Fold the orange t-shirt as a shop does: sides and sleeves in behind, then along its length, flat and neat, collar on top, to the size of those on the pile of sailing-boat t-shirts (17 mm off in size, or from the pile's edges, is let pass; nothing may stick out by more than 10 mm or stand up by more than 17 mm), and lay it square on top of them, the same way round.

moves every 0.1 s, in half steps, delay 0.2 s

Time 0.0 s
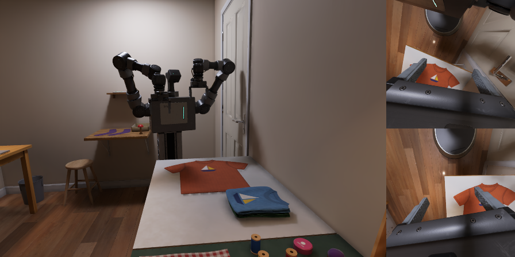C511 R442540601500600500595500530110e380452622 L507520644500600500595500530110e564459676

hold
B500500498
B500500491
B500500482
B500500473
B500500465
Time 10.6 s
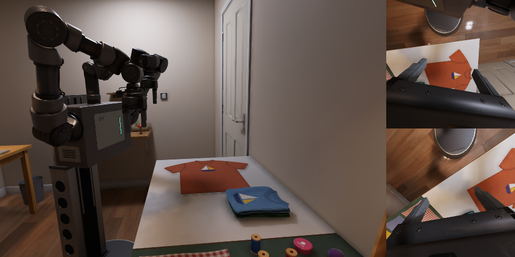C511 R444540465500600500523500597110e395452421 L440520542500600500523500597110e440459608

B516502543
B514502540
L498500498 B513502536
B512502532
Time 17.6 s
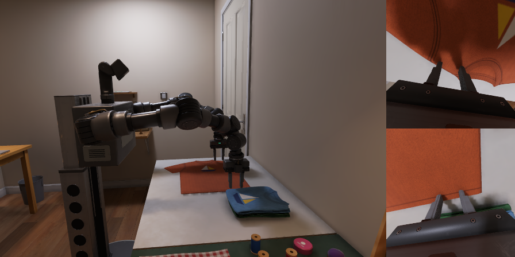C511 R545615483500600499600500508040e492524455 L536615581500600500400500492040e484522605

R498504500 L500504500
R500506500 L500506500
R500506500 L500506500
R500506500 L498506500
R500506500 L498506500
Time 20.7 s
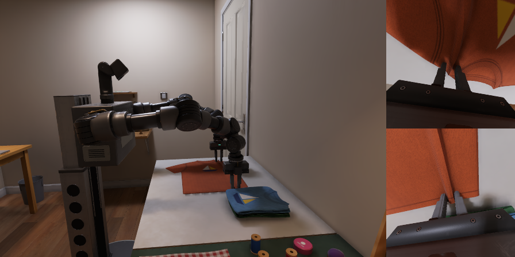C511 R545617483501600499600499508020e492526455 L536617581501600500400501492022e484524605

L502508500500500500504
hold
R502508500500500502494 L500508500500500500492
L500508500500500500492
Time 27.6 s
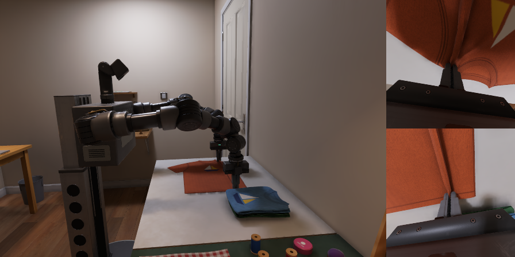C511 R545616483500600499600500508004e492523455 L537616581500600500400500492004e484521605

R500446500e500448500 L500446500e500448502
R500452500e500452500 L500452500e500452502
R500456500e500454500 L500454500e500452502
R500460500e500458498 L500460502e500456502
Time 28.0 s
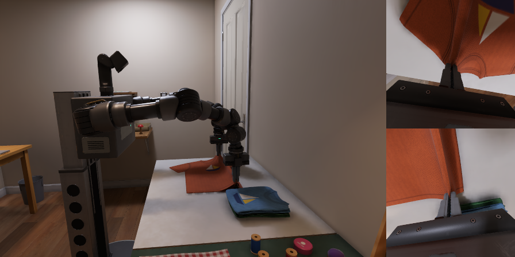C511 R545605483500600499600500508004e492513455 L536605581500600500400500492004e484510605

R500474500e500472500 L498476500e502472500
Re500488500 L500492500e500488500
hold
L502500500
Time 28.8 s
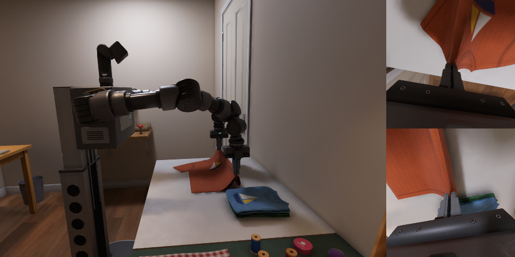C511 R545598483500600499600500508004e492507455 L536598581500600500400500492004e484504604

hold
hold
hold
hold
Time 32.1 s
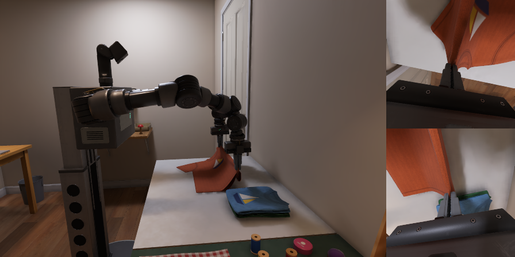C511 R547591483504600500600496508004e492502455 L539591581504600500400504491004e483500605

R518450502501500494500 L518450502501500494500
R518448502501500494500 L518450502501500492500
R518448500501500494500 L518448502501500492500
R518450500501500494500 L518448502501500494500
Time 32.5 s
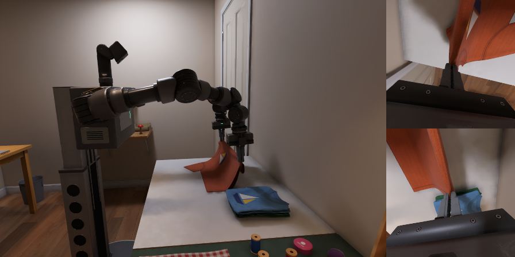C511 R551581483508600500599492508004e491497456 L543581581508600501401508491004e482494604

R518450500501500492500 L520448503501500494500
R520450501501500492500 L520450503501500492500
R520448501501500494500 L520450503501500492500
R518448502501500494500 L518448502501500492500
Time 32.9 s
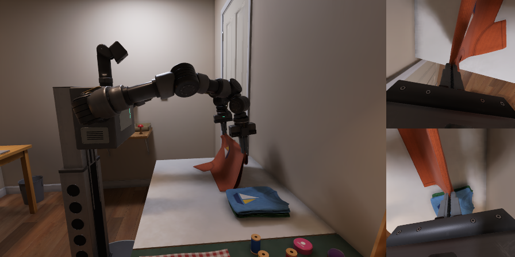C511 R555571483513599501599487508004e489491457 L547571582513599501401513492004e481488603

R520448503501500490500 L520448503501500492500
R520450501502500488500 L520450503501500490500
R520450501502500488500 L520450501502500488500
R520450501501502490500 L520448501502500488500
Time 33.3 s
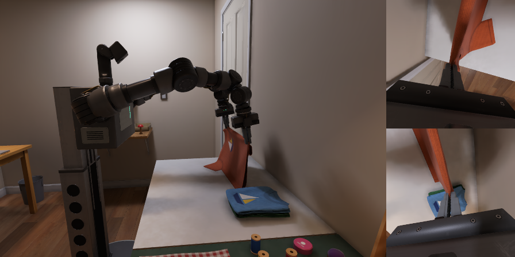C511 R559560484519598502598481508004e488486458 L551560582519598502402519492004e479483601

R520448503500500488500 L520448503500500488500
R520448503500500488500 L520450503500500488500
R520448501502500488500 L520448503502500488500
R520448501501500490500 L520448501502500488500
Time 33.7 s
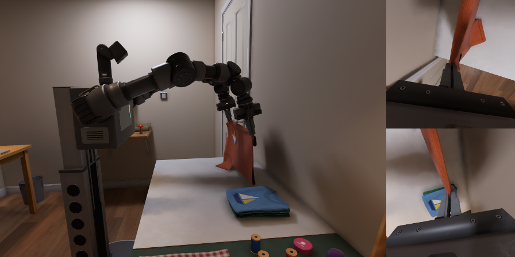C511 R563550484527596502596473508004e486481459 L555550583527596502404527492003e477478601

R520450501501500490500 L520448501502500488500
R520450503502500488500 L520450503502500488500
R518454502502500488500 L518454504501498490500
R516458500499500490500 L514458502501500492500
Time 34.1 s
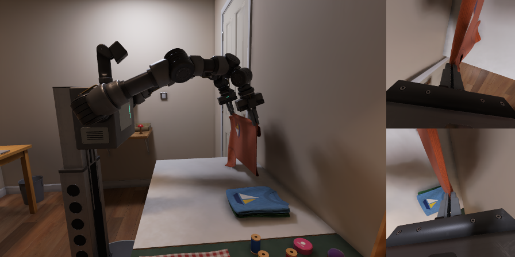C511 R568539484534594503594466507004e484478461 L559539583535594503407535492003e475474599

R514466500499500492500 L512466500501500492500
R512472500501500494500 L512470502501500492500
R508478501501500496500 L510478503
R506484501501500496500 L506484501501500496500
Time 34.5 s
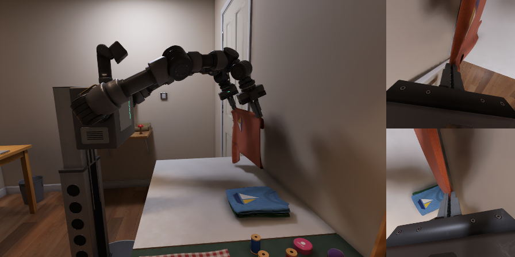C511 R571532484539592504592461507004e483475463 L562532583540592503409540492003e474471598

R504492501 L502492500
hold
R500498500
hold
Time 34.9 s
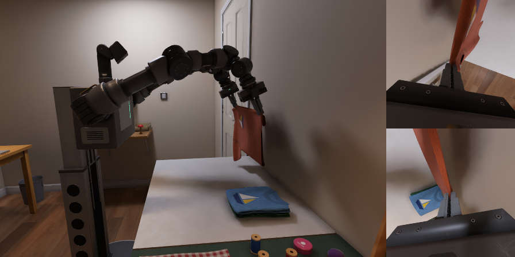C511 R572530484541591504591459507004e482475464 L563529583541591503409542492003e474470597

hold
hold
hold
hold
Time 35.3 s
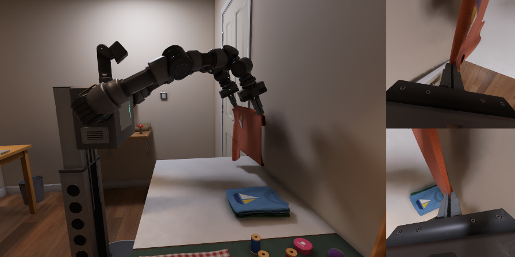C511 R572530484541591504591459507004e482475464 L563530583541591503409541492003e474470597

hold
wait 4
R502496500500500498500 L502494500500500498500
R504492501501500496500 L506490501501500496500
R508486501499500492500 L510486501501500492500
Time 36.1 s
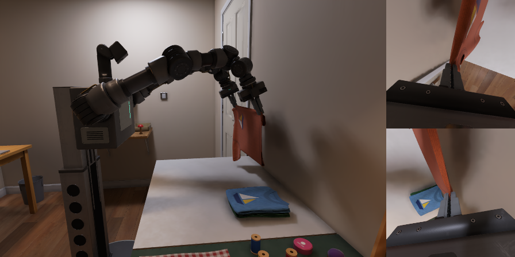C511 R572530484541591504591459507004e482475464 L563530583541591503409541492003e474470597

R510482501499500490500 L512484500501500490500
R510482501502500488500 L512482500502500488500
R510482503502500488500 L512482500502500488500
R512482502501500490500 L512480502501500490500
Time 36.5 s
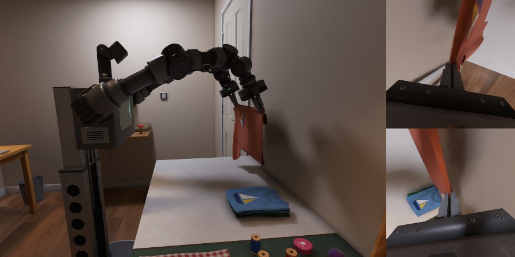C511 R574527485546589504588454507004e482473461 L565527583546589504412546493003e473469598

R512480503499500490500 L512482502501500490500
R510484503499500490500 L512486502501500490500
R506488503501500492500 L508490501
L504492501499500496500
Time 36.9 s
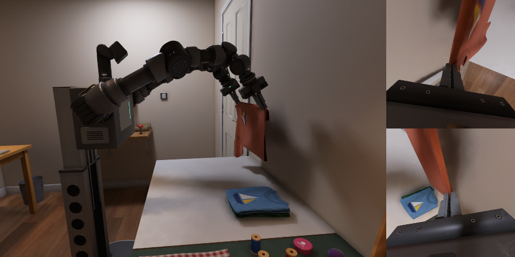C511 R576523485553585504585447507004e481471459 L568523583552585505415553493003e472468600

hold
R500500498
hold
hold
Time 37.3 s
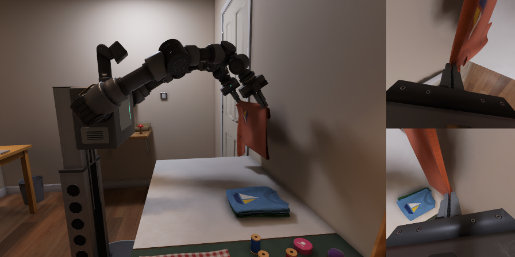C511 R576522485555584505583445507004e481471458 L569522584555584504417555493003e472468601

hold
hold
hold
hold
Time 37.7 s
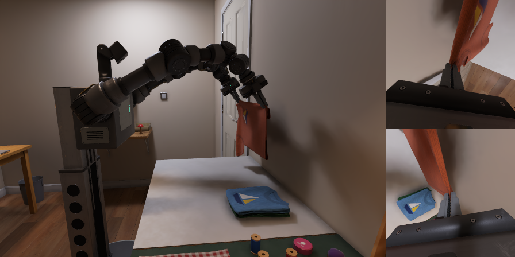C511 R577522485555584505583445507004e481471458 L569522584554584504417555493003e472468601

hold
hold
hold
hold
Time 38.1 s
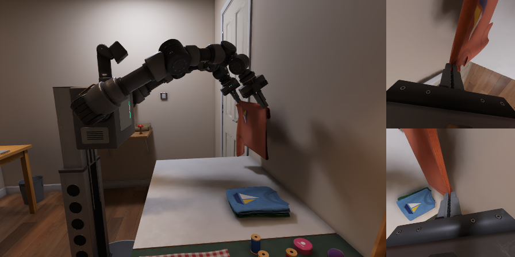C511 R577522485555584505583445507004e481471458 L569522584554584504417555493003e472468601

R496502499 L494504499
R492508499500500502500 L490508499502500502500
R484514498 L484512500
R480518499499500504500 L478516497499500504500
R476520497499500504500 L474520497499500504500
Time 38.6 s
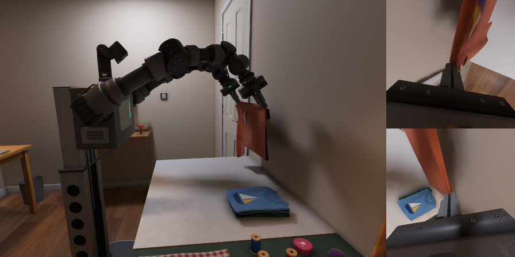C511 R575524485554584504584446507004e481471456 L567524583554584505416554493003e471468602

R474520499499500504500 L474520499499500504500
R472520496499500504500 L474520499499500504500
R472518496499500506500 L474518499499500504500
R474518499 L472516498499500504500
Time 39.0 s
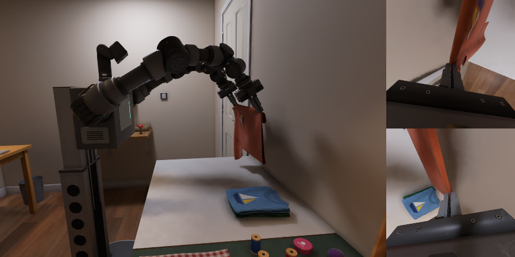C511 R570528485551586504585448507004e480470451 L562528583551586504414551493003e470468606

R474518497499500504500 L472516498499500504500
R472518496 L472518498
R472516496500500502500 L472516496499500504500
R472514496499500504500 L472516496
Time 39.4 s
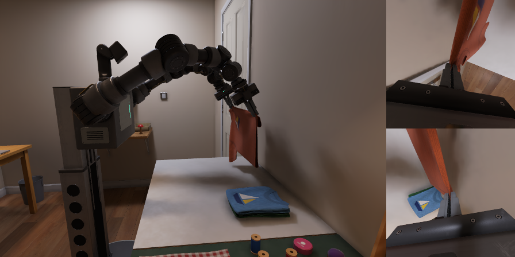C511 R564532484549587504587451507004e480469446 L556532583549587504413549493003e469468611

R472516496 L470514498
R470516498 L470516498502500502500
R470516498499500504500 L470514498499500504500
R470512496 L470514496499500504500
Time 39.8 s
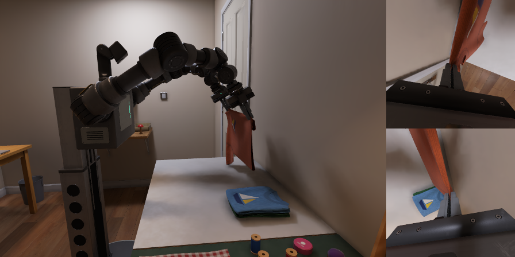C511 R559536484547588504588452507004e479469441 L550535582548588504412548493003e467468614

R470514496499500504500 L470514496499500504500
R470514498 L470514498
R470512498499500504500 L470512498500500502500
R470510496 L470512498499500504500
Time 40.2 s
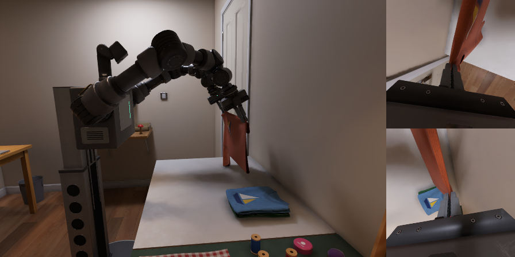C511 R553538483545589503589454508004e478468438 L544538582545589504411546493003e466468617

R470510498 L472510498
R476510497500500502500 L478508497
R484506498 L484506498500500502500
R492502499 L490504499
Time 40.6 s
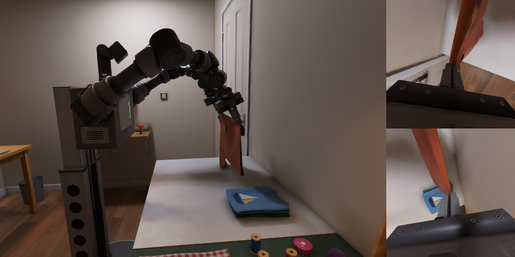C511 R547541483544590503589456508004e477468435 L539540581544590504411544493003e465468620

hold
hold
hold
hold
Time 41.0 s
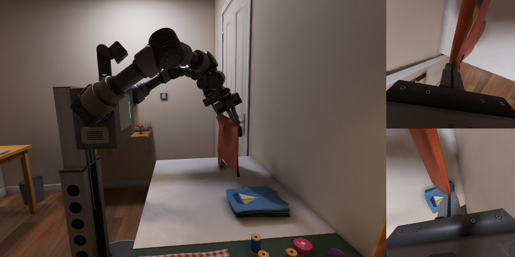C511 R546541483544590503590456508004e477468434 L538541581543590504410543493003e465468620

hold
hold
hold
hold
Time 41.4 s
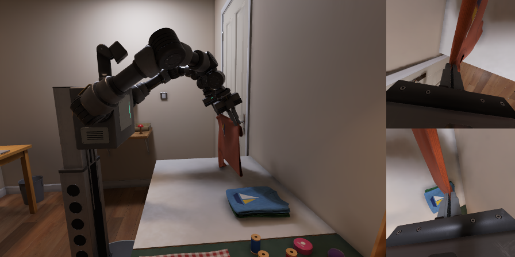C511 R546541483544590503590456508004e477468434 L538541581543590504410543493003e465468620

hold
hold
hold
hold
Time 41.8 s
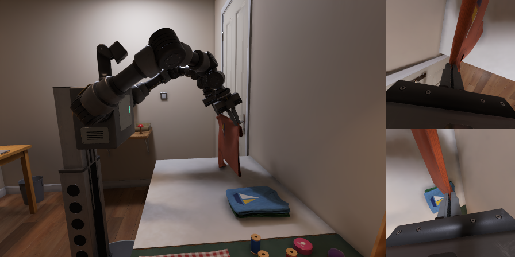C511 R546541483544590503590456508004e477468434 L538541581543590504410543493003e465468620

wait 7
R498500500
R496504499 L496502499
R492506499 L492506499
R488510498500500502500 L488512498
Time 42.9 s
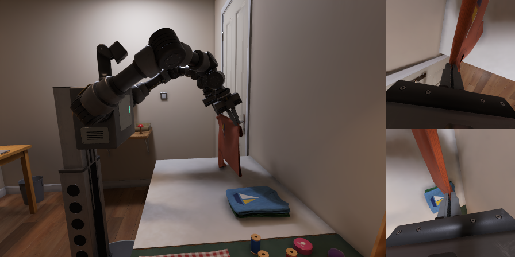C511 R546541483544590503590456508004e477468434 L537541581543590504410543493003e465468620

R484514498 L484514498
R480520497 L480518499
R476522499 L478522499
R474524497 L474526497
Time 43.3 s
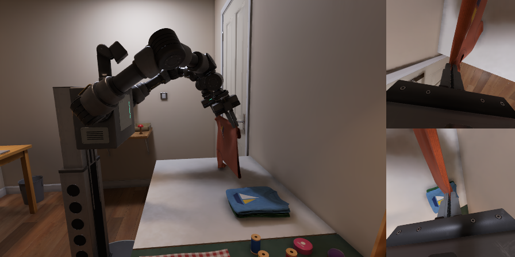C511 R543544482543590503590457508004e477469432 L534544581543590504410543493003e464469622

R472526498 L472526496500500502500
R470528498502500502500 L470528496
R470530498 L470530498
R470530496 L470530498
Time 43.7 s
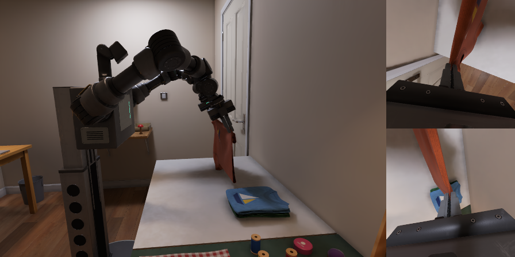C511 R537550482543590503590457508004e477471429 L529550580542590504410543493003e464471625

R468530496 L470530498
R468530498 L470530496e501506504
R470530498500500502500 L470530496500498502500e502504502
R470528496 L470528496
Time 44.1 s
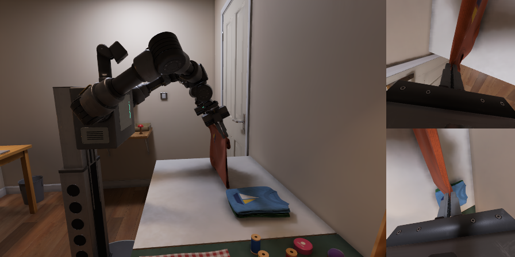C511 R531556482542591504590458507004e478473426 L523556580542590504410543493003e464473627

R470530496 L470530498
R470530498 L470530498
R470530498 L470530498
R470528496500500502500 L470530498
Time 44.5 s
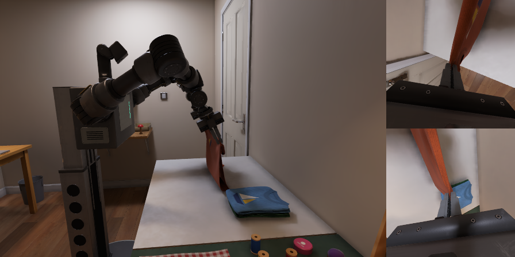C511 R525562481542591504591458507004e479476425 L517562579542591504410542492003e465475627

R470530496 L470530498
R470530496 L472530498500500502500
R470530498 L472530498
R470528498 L470528496
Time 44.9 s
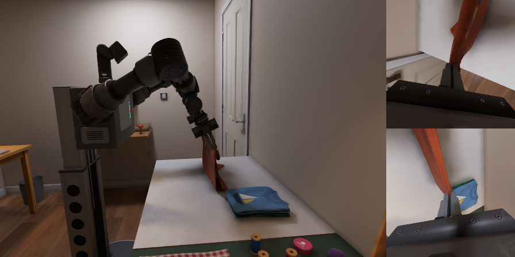C511 R519569480541591504591459507004e480479424 L511569579541591504409541492003e467478628

R470530498500500502500 L470528496
R470530496 L470530496
R470530496 L470530496
R470530496 L470530498
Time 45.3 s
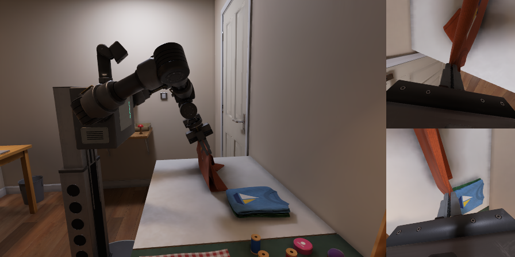C511 R512575480540591504591460508004e481482425 L505575578541591504409541492003e468481627

R470530498 L470530498500500502500e509508491
R470530498 L470530498e512512487
R470530498 L472530496e514516488
R470530496500500502500 L472530496
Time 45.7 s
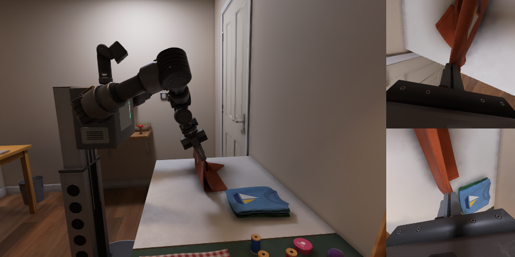C511 R506581480540591504591460508004e483485426 L498581578540591504409541492003e471484625

R472530496 L472530498
R472530496 L470530498
R470530498 L470530496
R470528498e509514521 L470530496
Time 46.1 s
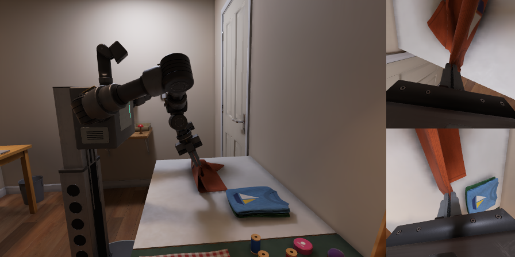C511 R500587479539592504592460508004e485490428 L493588577540591504409540492003e474488623

R470530498 L470530498
R470530498 L472530498
R470530496 L472530498500500502500
R470530496 L470530496
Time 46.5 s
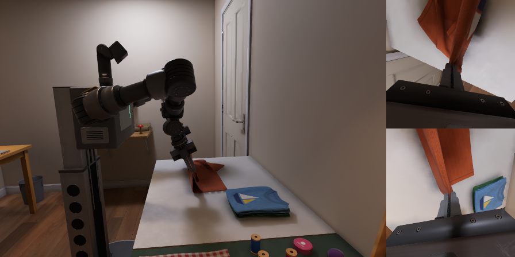C511 R494594479539592504591460508004e487493432 L487594577540591504409540492003e477493619

R472530498 L470530496
R470530498500500502500 L470530496
R470530496 L472530498
R472530496 L472530498e517528462
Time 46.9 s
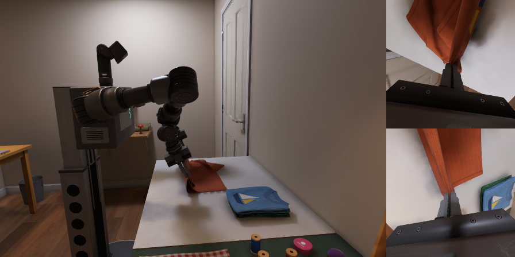C511 R488600478539592504592461508004e490499436 L481600576540592503409540492003e481499614

R472530498 L470532496e518518450
R470530498 L470532494e519498426
R470530496 L472530496e518486407
R474528497 L476526499e512492419
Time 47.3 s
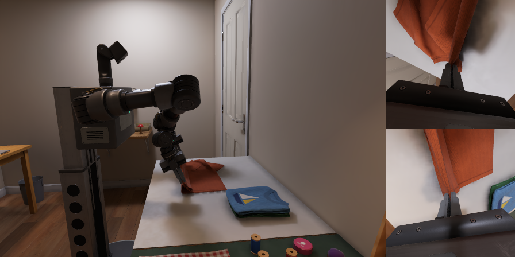C511 R482606478539592504592461508004e492506442 L475607575539592503409540492003e484503603

R476526497 L478524499502500502500e508514449
R480520499 L480522499
R482516500 L484520500500500502500
R488512498 L488514498
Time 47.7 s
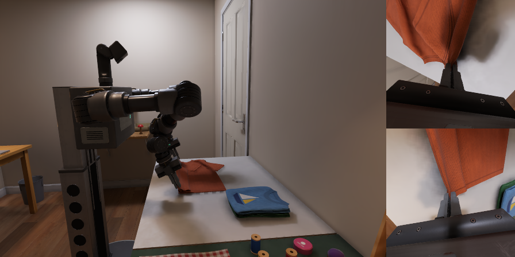C511 R477612477539592504592461507004e493512448 L470612575539592504408539492003e486505590

R490510499 L492510497e503522494
hold
R498502500 L498502500
hold
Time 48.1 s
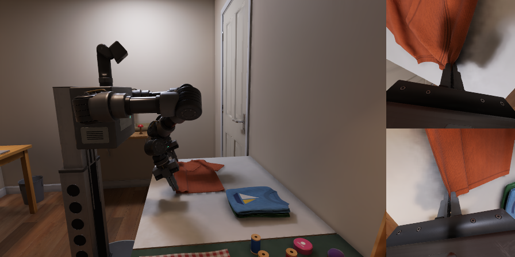C511 R475614477539592504592461507004e493515451 L468615575539592504408539492003e487509589

hold
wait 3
R500498500500500502540 L500500500500500500540
R500498500500500502540 L500500500500500500540
R500498500500500500540 L500500500500500500540
